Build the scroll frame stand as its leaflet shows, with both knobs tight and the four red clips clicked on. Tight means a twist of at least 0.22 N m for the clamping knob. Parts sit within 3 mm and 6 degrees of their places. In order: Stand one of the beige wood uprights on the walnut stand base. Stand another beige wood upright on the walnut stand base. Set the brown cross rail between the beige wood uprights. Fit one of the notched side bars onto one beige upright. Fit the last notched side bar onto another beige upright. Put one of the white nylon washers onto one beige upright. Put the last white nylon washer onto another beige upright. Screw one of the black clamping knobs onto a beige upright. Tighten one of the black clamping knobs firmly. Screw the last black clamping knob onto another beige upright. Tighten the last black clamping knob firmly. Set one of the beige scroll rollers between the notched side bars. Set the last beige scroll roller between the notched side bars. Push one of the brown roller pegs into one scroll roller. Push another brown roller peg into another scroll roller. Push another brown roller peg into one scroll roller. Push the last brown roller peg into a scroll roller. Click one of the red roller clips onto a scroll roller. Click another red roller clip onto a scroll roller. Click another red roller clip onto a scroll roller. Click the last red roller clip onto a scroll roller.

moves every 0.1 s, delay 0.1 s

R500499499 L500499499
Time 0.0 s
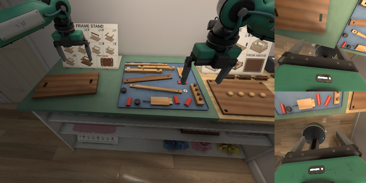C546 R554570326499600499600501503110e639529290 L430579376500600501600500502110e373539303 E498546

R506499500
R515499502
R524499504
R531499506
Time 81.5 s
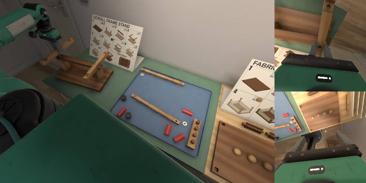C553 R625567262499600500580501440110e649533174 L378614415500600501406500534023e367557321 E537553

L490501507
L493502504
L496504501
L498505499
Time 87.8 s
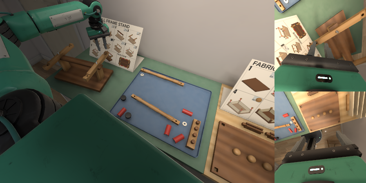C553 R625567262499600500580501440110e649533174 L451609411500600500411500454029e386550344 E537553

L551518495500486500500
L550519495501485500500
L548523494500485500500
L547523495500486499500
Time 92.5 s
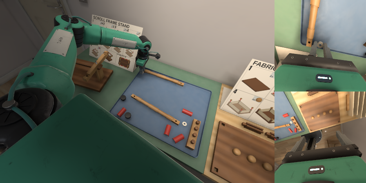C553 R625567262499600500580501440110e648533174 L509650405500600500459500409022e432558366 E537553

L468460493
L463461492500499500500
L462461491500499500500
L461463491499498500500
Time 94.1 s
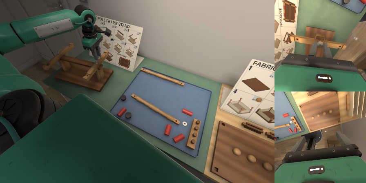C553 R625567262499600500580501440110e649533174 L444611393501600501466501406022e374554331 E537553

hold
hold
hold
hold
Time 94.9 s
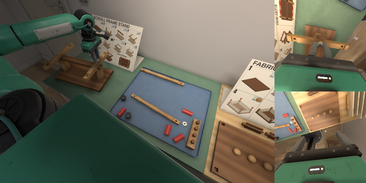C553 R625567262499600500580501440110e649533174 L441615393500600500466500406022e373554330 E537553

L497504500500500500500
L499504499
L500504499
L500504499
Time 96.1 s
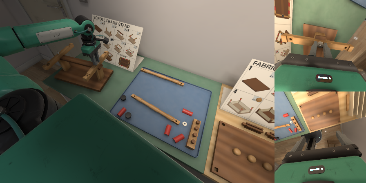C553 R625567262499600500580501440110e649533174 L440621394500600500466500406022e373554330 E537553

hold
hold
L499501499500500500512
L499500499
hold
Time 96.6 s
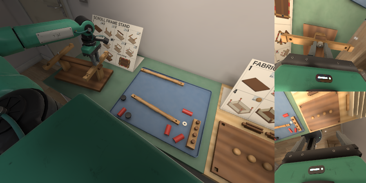C553 R625567262499600500580501440110e649533174 L440621394500600500466500406034e373554330 E537553

hold
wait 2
L500487499
L501476498500502500503
L506468495500510500500
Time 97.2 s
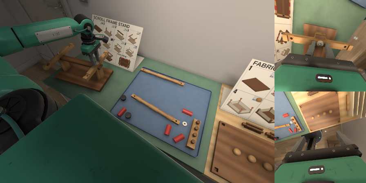C553 R625567262499600500580501440110e649533174 L440618394500600500466500406035e373554329 E537553

L513468491500519500500
L528480482500524500500
L540494474500525500500
L546500470499525500500
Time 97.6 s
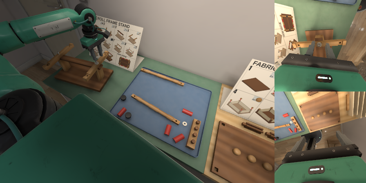C553 R625567262499600500580501440110e649533174 L448608389500600500441500420037e374554331 E537553

L546500469499526500500
Re500500500 L546501469500526499500e520490522
L546501469500525499500
L546501470500525499500
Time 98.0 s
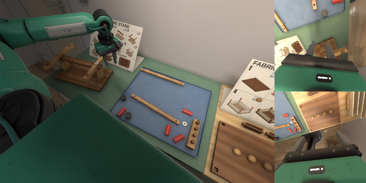C553 R625567262499600500580501440110e649533174 L468609376500600500415500448037e381551339 E537553

L545505469500526500500
L545505470500526500500
L545506470499526499500
L545508470499525499500e542490526
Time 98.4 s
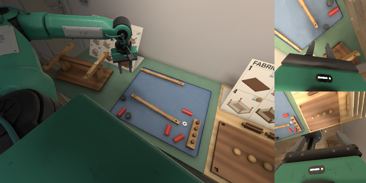C553 R625567262499600500580501440110e648533174 L488611363499600500401499485037e394547350 E537553

L545510470500525499500
L545510470500526499500
L544511470500526500500
L544512471500525500500
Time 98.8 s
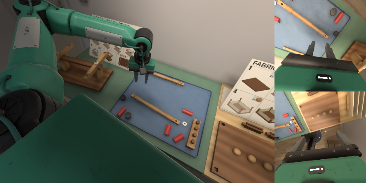C553 R625567262499600500580501440110e648533174 L508616350500600500403500524037e414544361 E537553

L544514471500525499500e557501515
L543516471500526499500e556502512
L542517472500526499500e557507508
L542518472500525499500e558508504
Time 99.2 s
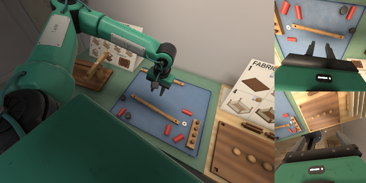C553 R625568262499600500580501440110e648533174 L527623337499600500419500559037e439546367 E537553

L542519472500525499500
L542519472500526499500
L542519473500526499500
L541519473500525499500
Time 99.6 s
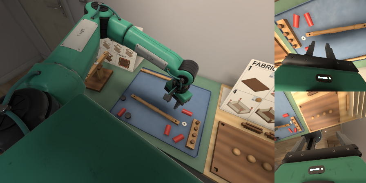C553 R625568262499600500580501440110e648533174 L546632325500600500448500585037e464550368 E537553

L539520473500524499500
L533521478500522500500e543512487
L525521483500518500500
L514519490500512499500
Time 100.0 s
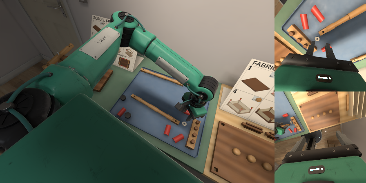C553 R625567262499600500580501440110e648533174 L562640314499600500480500598037e486555363 E537553

L504517496500508499500
L499510500
L499503500
hold
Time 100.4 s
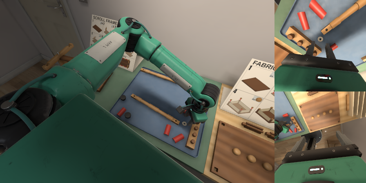C553 R624567262499600500580501440110e648533174 L564646313500600500490500600037e491560360 E537553

hold
L499505500
L498511500
L497516500
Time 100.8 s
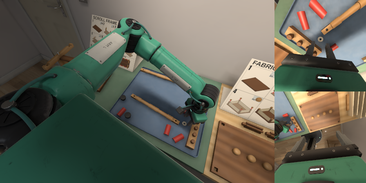C553 R624567262499600500580501440110e648533174 L565648313500600500490500600037e491560360 E537553

L498517500
L498516500500500499500
L498514499
L498510500
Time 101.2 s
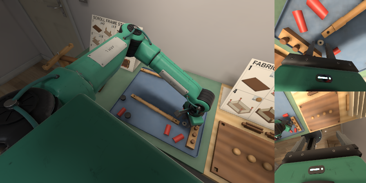C553 R624567262499600500580501440110e648533174 L564656313500600500490500600037e492565360 E537553

L498507500
hold
hold
hold
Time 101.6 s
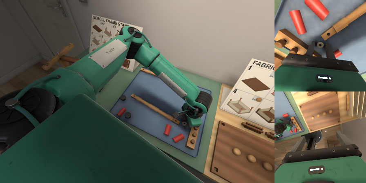C553 R624567262499600500580501440110e648533174 L564658313500600500490500600037e492567359 E537553

L499499500500500500462
hold
hold
hold
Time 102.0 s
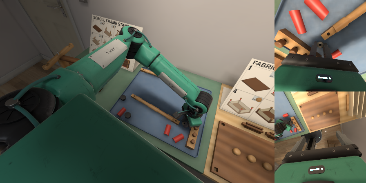C553 R624567262499600500580501440110e648533174 L564658313500600500490500600022e492567359 E537553

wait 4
L498500500
hold
hold
hold
L499489500
L498476500
L494466502500503500500
L488463506500506500500e486474508
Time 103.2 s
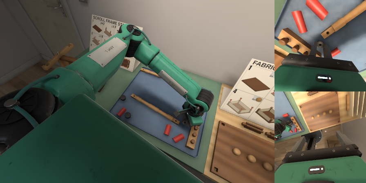C553 R624567262499600500580501440110e648533174 L564654313500600500490500599022e491564360 E537553

L474469514500507500500
L460478521500508500500
L453483525500508500500
L453483526500508501500
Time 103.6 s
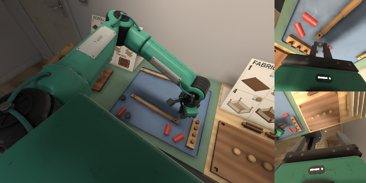C553 R624567262499600500580501440110e648533174 L553641319501600500500500600022e478555365 E537553

L453483525500508501500e447485507
L454483525500508500500e443484504
L453483525500508500500e441488500
L453484525500508501500e443492496
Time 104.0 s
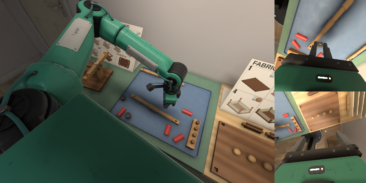C553 R625567262499600500580501440110e648533174 L534634330501600500513500599022e454548369 E537553

L453484526500508501500e443492492
L453484526500508501500e443494488
L453484525500508501500e443495484
L454484525500508500500e443499480
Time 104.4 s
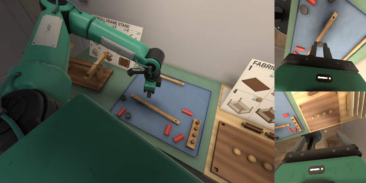C553 R625567262499600500580501440110e648533174 L514627341501600500525499597022e427545365 E537553

L454485525500508500500e444501477
L453487525500508501500e448503475
L453488525500508501500e453506473
L453489526500508501500
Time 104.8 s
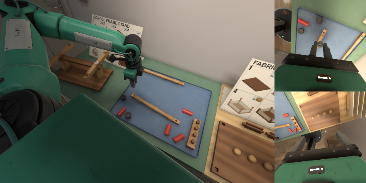C553 R625567262499600500580501440110e648533174 L494620353501600500537500593022e402545355 E537553

L453490526500508500500
L452490526500508500500
L452490526500509501500
L453491526500509501500
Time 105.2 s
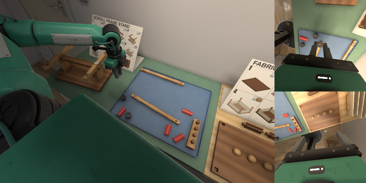C553 R625567262499600500580501440110e648533174 L473616364501600500548500588022e383550341 E537553

L453491526500508501500
L453491526501508500500
L453491525501508500500
L452492525500508501500
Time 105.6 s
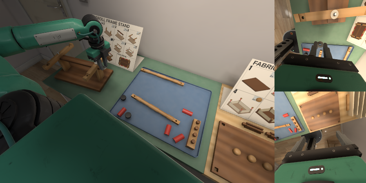C553 R625567262499600500580501440110e648533174 L453612376501600500559500581022e372555328 E537553

L453494526500508501500e491508485
L453495526501508500500e493508488
L453495526501508500500e494507489
L452497525500508501500e497505494
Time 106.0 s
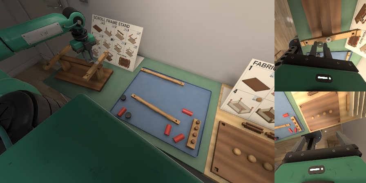C553 R625567262499600500580501440110e649533174 L432610388501600500568499573022e367559321 E537553

L452497526500508501500
L452498526501508501500
L453498526501508501500
L453498526501508501500
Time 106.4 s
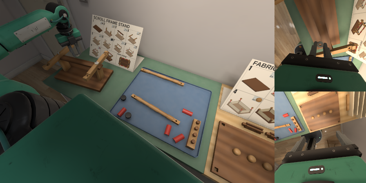C553 R625567262499600500580501440110e649533174 L411609400501600499577499564022e366560318 E537553

L453497527501509500500
L453497526501509500500
L454497526501508501500
L455498525501507501500
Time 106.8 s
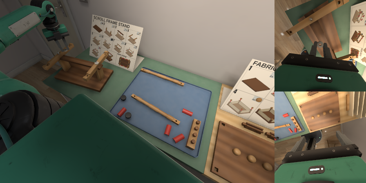C553 R625567262499600500580501440110e649533174 L390609411502600500584499554022e367558321 E537553

L461501522501507501500
L470506518501506501500
L483511511500504501500
L493513504500503501500
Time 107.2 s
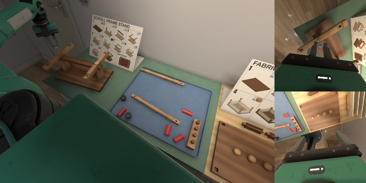C553 R625567262499600500580501440110e649533174 L373610421502600500589499545022e372555328 E537553

L499508500
hold
L501499499
hold
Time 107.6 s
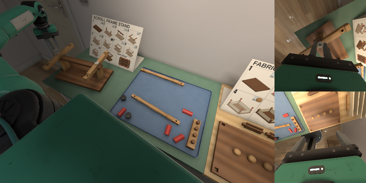C553 R625567262499600500580501440110e649533174 L371614422501600500591499542022e373555329 E537553

hold
hold
L501498498
L502498498
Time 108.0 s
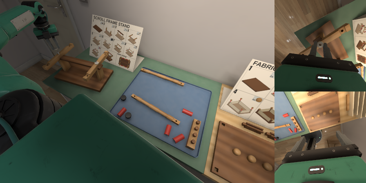C553 R625567262499600500580501440110e649533174 L371615422501600500590499543022e373555329 E537553

L502498498
hold
hold
L502500493501500501500
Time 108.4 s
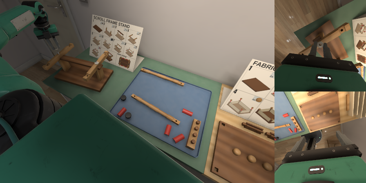C553 R625567262499600500580501440110e649533174 L372614422501600500590499543022e373555329 E537553

L504501488502500501500e492507487
L504502488e493507488
L503503492501500500500e496505492
L502503496
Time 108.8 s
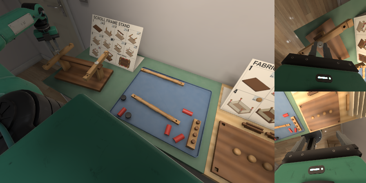C553 R625567262499600500580501440110e649533174 L373615419500600502590500543022e370557325 E537553

L501504497
L500504498
L500503498
L500501498
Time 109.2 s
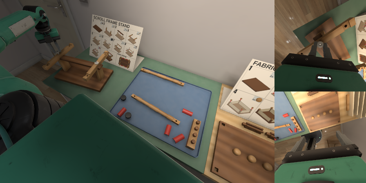C553 R625567262499600500580501440110e649533174 L373618418500600502590500543022e369557324 E537553

hold
hold
hold
L500502499
L500506499
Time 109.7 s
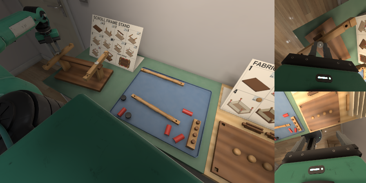C553 R625567262499600500580501440110e649533174 L373618418500600502590499543022e369557324 E537553

L500507499
L500505499
L501501499501500500500
hold
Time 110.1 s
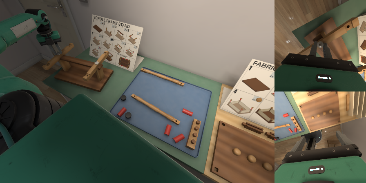C553 R625567262499600500580501440110e649533174 L373621418500600502590500543022e370557325 E537553

hold
hold
L500500499500500500512
L500499499
hold
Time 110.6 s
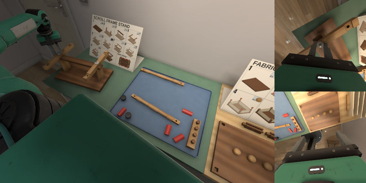C553 R625567262499600500580501440110e649533174 L373621418499600502590500543034e369557324 E537553

hold
hold
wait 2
L501488498
L502476498500498500516
